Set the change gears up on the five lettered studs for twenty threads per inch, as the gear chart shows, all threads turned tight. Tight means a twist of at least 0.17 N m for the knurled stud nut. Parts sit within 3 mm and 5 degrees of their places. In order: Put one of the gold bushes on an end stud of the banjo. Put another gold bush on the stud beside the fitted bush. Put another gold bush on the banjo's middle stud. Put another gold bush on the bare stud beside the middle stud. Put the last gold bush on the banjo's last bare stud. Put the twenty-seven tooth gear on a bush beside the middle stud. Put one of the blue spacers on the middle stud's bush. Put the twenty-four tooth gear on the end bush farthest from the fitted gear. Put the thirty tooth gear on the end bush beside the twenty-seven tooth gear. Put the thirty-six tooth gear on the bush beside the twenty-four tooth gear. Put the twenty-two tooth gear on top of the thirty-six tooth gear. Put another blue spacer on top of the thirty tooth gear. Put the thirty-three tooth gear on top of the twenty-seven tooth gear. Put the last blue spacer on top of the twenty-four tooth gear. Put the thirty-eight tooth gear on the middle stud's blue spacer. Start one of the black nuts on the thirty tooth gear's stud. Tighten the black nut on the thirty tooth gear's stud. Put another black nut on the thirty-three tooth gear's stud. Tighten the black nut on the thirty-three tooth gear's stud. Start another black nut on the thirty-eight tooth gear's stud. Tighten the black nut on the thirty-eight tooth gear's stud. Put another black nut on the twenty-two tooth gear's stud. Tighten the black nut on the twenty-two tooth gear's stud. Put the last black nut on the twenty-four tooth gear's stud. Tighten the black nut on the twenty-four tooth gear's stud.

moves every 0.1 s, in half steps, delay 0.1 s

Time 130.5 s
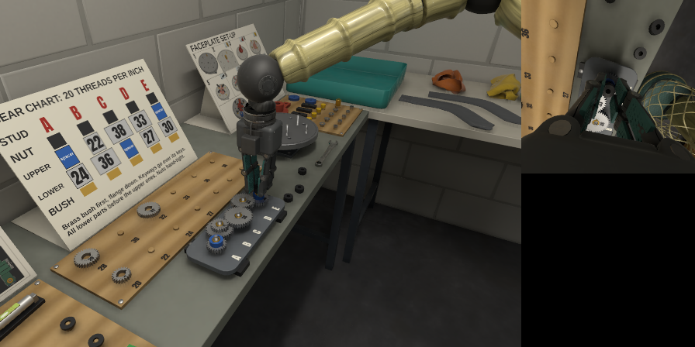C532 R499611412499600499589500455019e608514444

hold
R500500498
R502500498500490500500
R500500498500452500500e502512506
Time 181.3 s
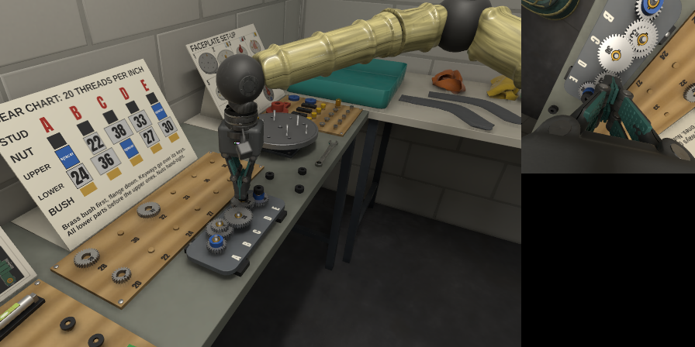C532 R490610406500600499400500507000e602534448

R500498500500400500500e504512504
R500498498500430500500
R500502498500472500500
R500500498500494500500
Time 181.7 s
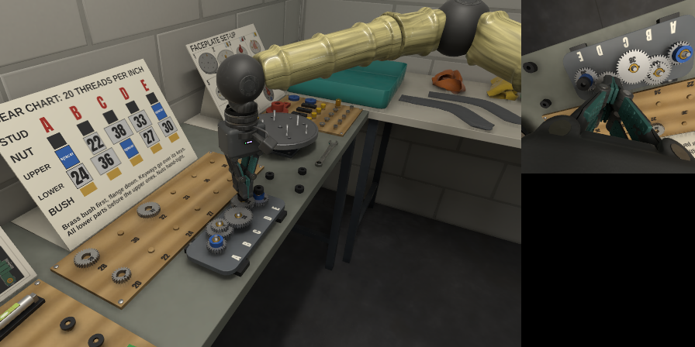C532 R490610406500600499414499449000e602536448

hold
R500500500
R500506500
R500512500500502500500
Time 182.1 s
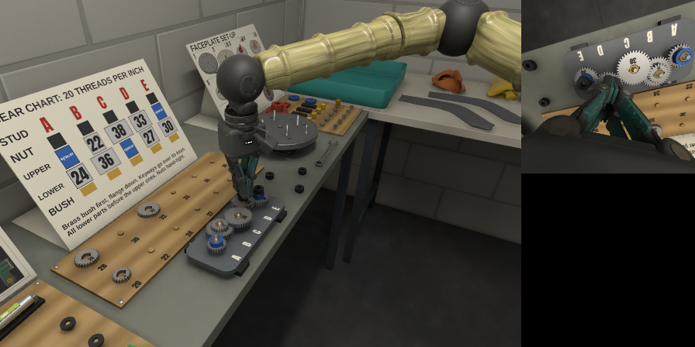C532 R491610406500600499415499448000e602536448

R500512500500526500500e498504500
R500506500500560500500e500500500
R498508500500580500500
R498508500500584500500e498494498
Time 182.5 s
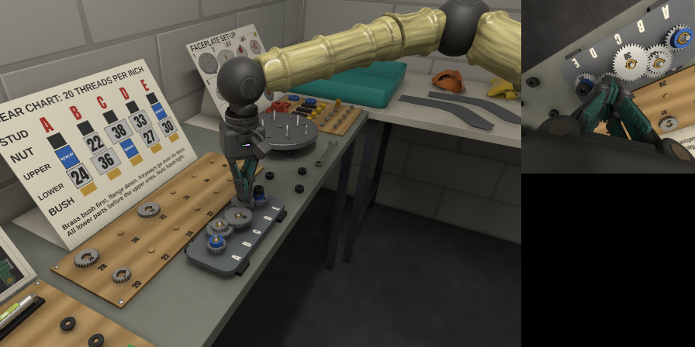C532 R490611406499600499401499483000e602535448

R500508500500584500500e498494498
R500506498500584500500e498494498
R500500498500560500500
R500490498500524500528
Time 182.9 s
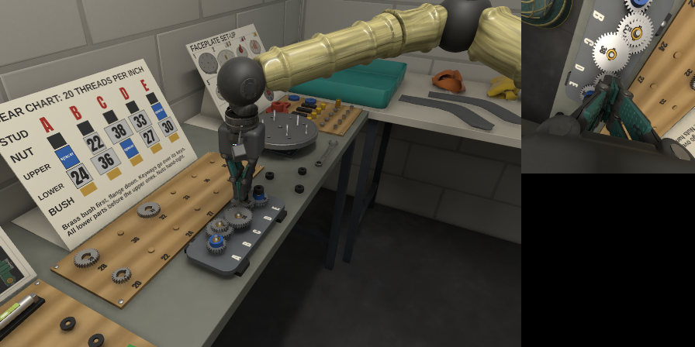C532 R490611406499600500408499538000e602533448

R500488500
hold
R500498500
hold
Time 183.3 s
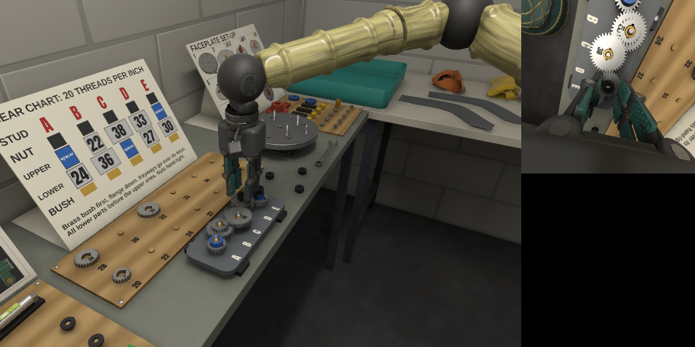C532 R491609406499600500408499540028e602532448

R500504498
R500514498
R500514500
R500506500500500500472
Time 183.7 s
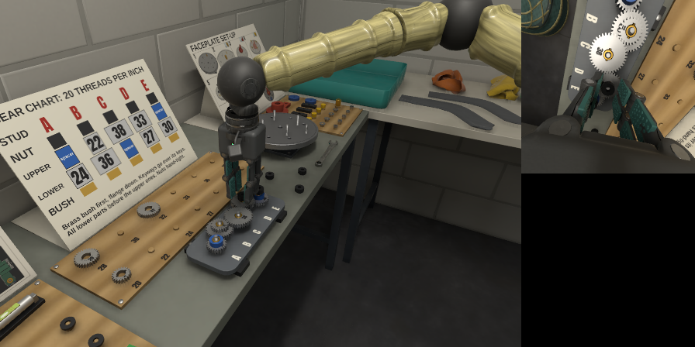C532 R491611406499600500408499540028e602533448

hold
hold
hold
R498500500500502500500
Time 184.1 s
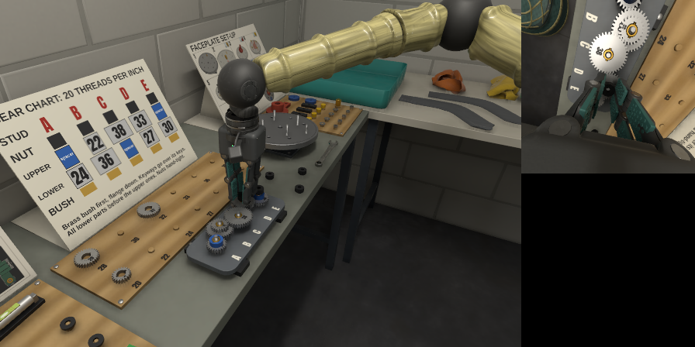C532 R491611406499600500408499540019e602533448

R498500500500532500500e498502500
R498500500500574500500
R498500500500598500500e498486496
R498500500500604500500e498488496
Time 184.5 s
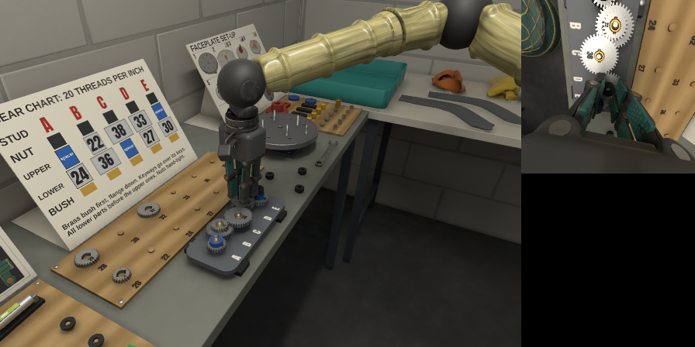C532 R491612406500600499435500576020e602531447

R498500500500582500500
R500498502500540500500
hold
hold
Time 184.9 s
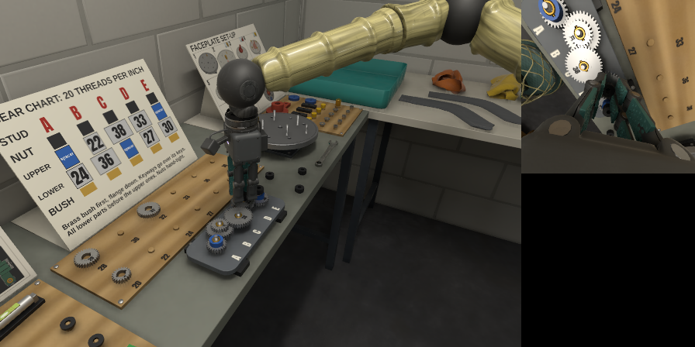C532 R491612406500600499467501594019e601530447

R498498500500516500500
R498498500502526500500e500498500
R498498500502520500500
hold
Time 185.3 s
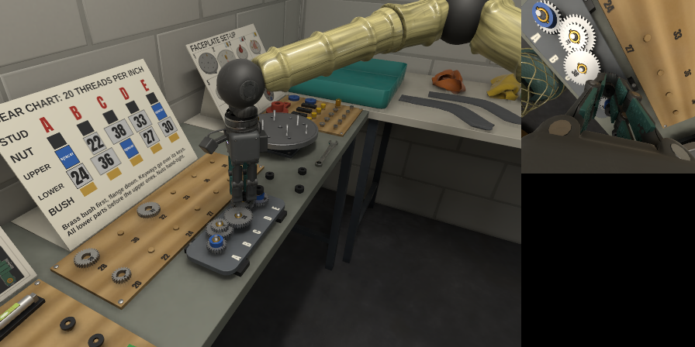C532 R491612406500600499478500598019e601530446

hold
R500498502500504500510
R500498502500504500508
hold
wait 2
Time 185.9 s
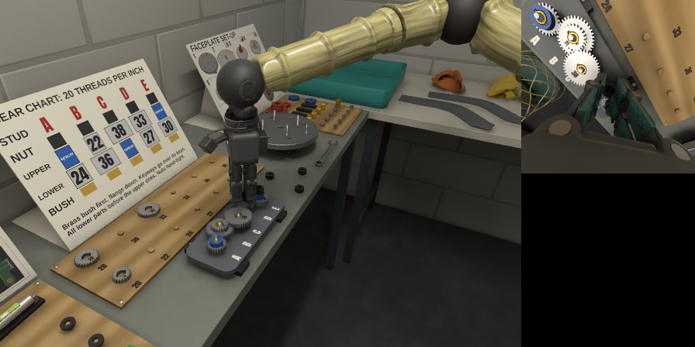C532 R491612406500600499479501598020e601530446

hold
R500496498
R502482500500498500500
R510466506500496500506
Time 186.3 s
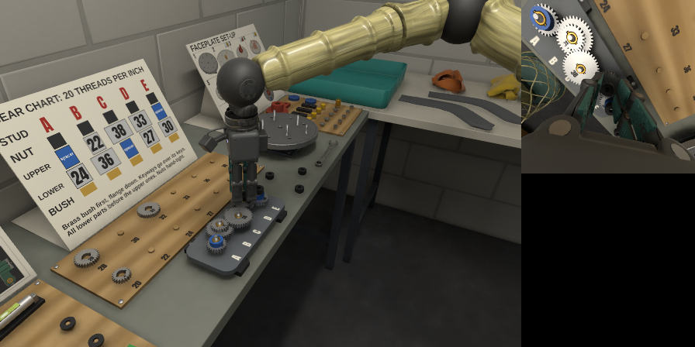C532 R491611406500600499479501598027e601529446

R533464526500488500500e543490514
R556472545500478500500e571498525
R572486555500468500500e583504528
R575496557500460500500e589512528
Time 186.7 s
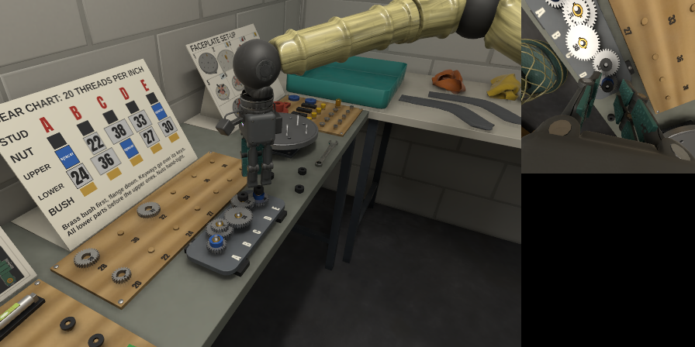C532 R500604413499600500467500594033e610527449

R575504557500456500500e585516524
R573508557500452498500e585520522
R570522553500452498500
R560536547500454498500
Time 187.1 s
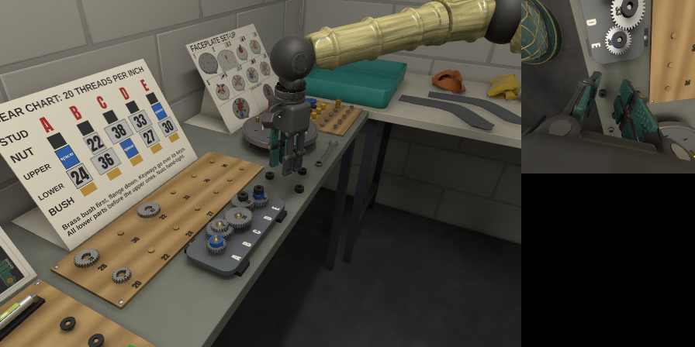C532 R516605426499600500436500577033e630531455

R539544532500462500500
R521546517500472500500e522526507
R510536504500482498500e506522504
R502524500502490500500
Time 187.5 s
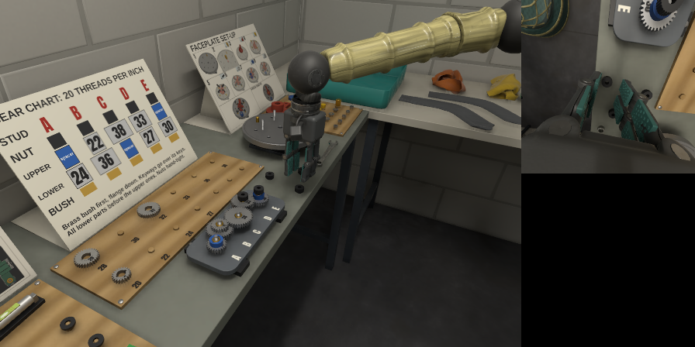C532 R524615433499600499419500558033e640536457

R500512500
R500502500500500500500
hold
hold
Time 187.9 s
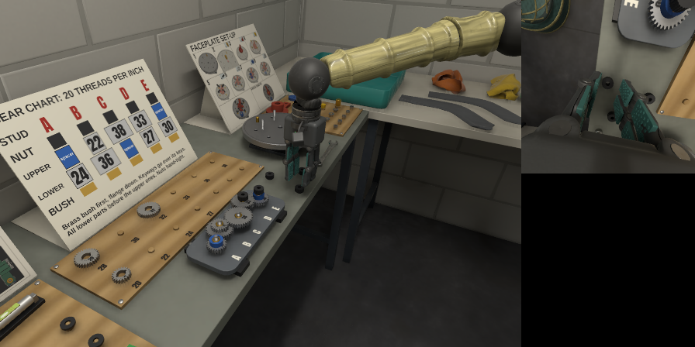C532 R524617433499600499417500556033e640538457

R500500498
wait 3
R500508498
R500516496
R500526498
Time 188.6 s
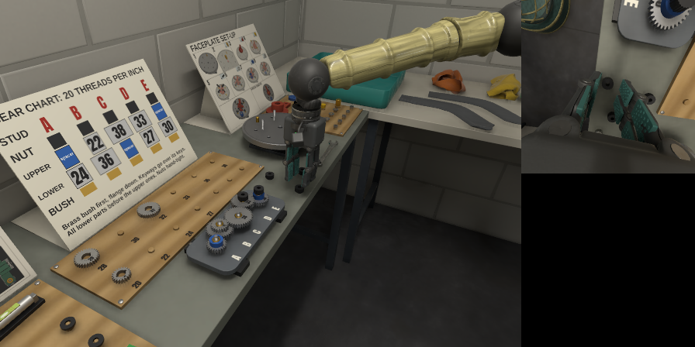C532 R524618433499600499417500556033e640538457

R500530498
R500522498
R500512500
hold
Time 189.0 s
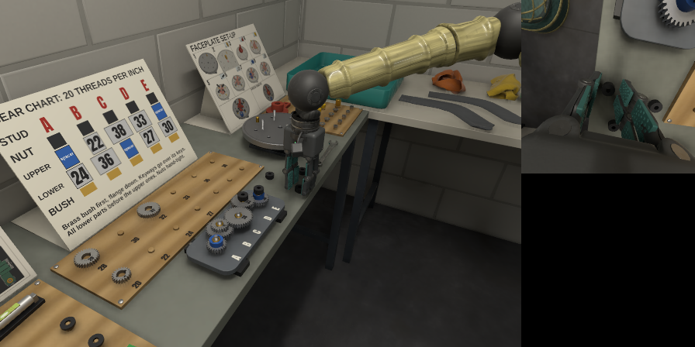C532 R524624432499600499417500556033e639539458

R500502498
R500500498500500500467
hold
hold
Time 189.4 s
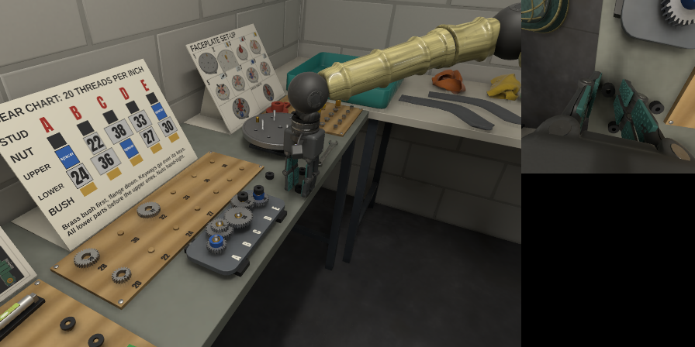C532 R524625432499600499417500556031e639540458

hold
hold
hold
R498480498500494500500e502500500
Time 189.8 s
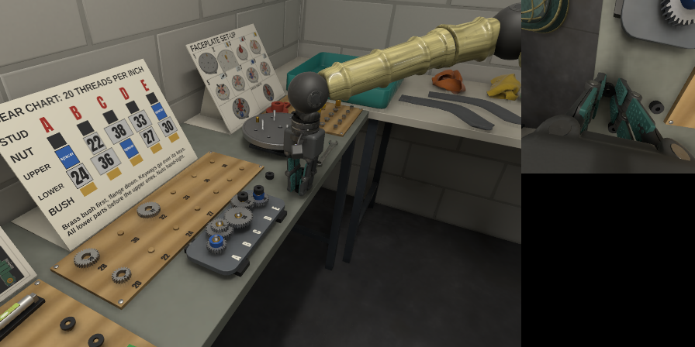C532 R524625432499600499417500556019e639540458

R498460496500484500500e506494500
R492440490500462500500e500482498
R485430483500440500500e486470493
R471432469502426498500e472474493
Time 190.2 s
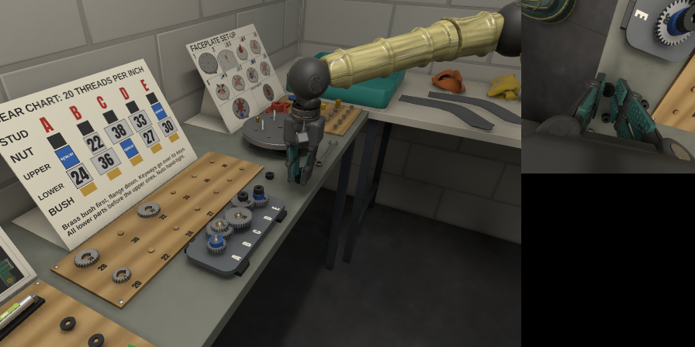C532 R523615431499600499407499537019e640538458

R458440452502418500500e452478490
R447456442500414500500e437480487
R443470435500414498500e431488487
R441484433500416500500e427496485
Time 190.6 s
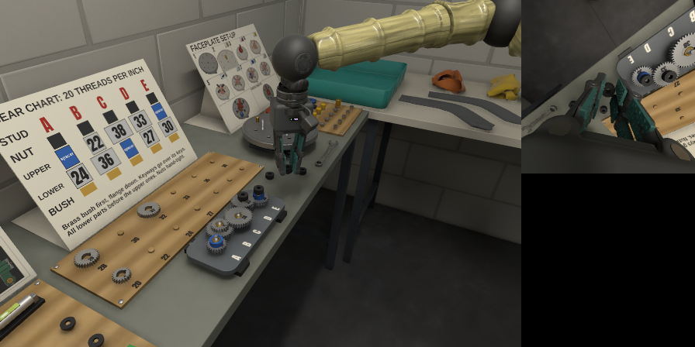C532 R512602418500600500406500466019e626532455

R439494433498416500500e425502483
R439498431498414500500e425506481
R439502431500414502500e425508479
R443504437500416502500e433508479
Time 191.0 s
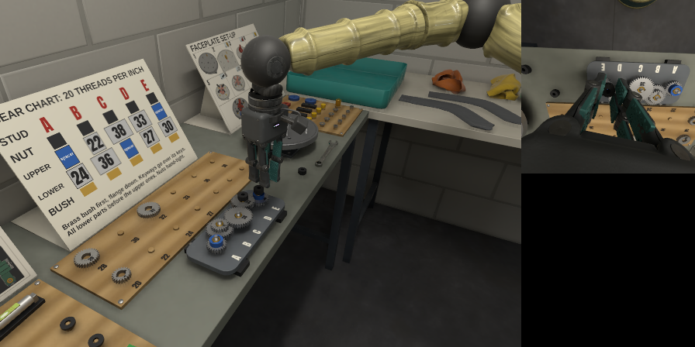C532 R500602405500600499439500420019e613532451

R451510442500416500500e437512479
R460518456500420500500e451518484
R471524469500430502500e464520488
R487524483498452502500e482518495
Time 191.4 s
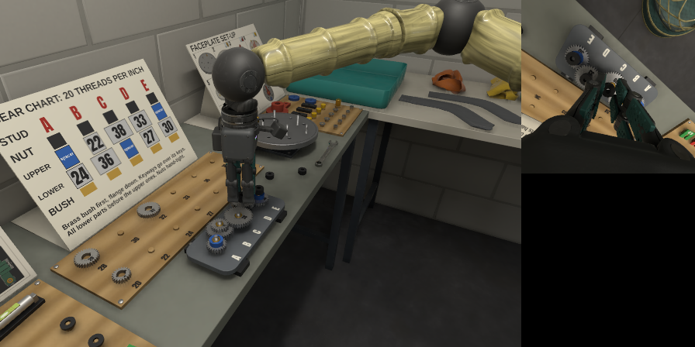C532 R490605394500600500497500400019e599535447

R496520494500474500500e494514500
Re498506500
R500504500
hold
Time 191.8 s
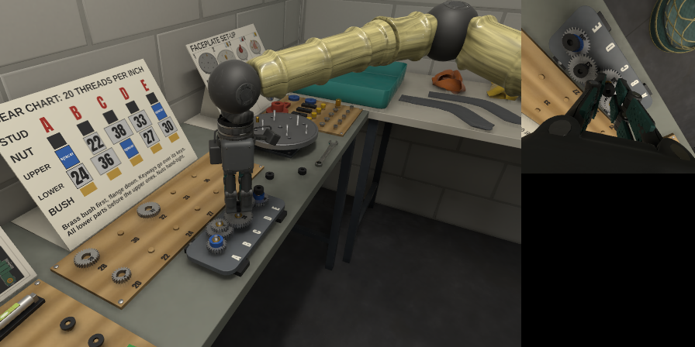C532 R489608393500600500515500401019e596538446

hold
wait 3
R500504498
R500508498
R500508500
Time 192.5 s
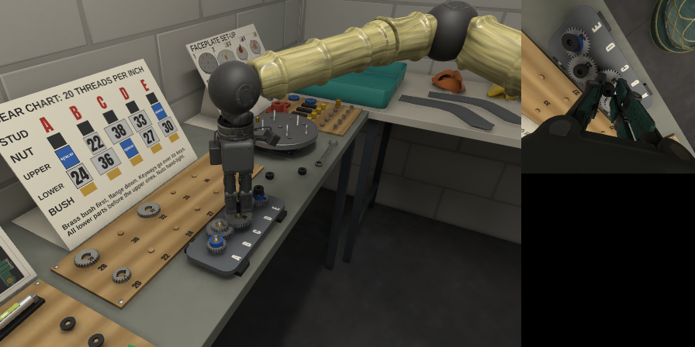C532 R489609393500600500515500401019e596538446

R500508500
R500508500
R500508498500506502500
R500504498500544502500e500500500
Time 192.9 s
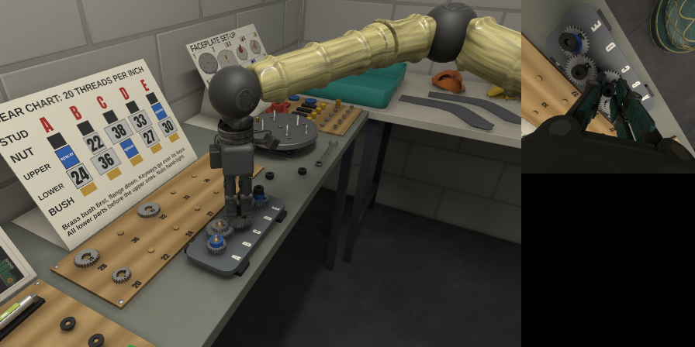C532 R489611393500600500514500401019e596539446

R500504500500582500500
R500504498500600500500e498492498
R500504498500604500500
R500504498498602500500e500490498
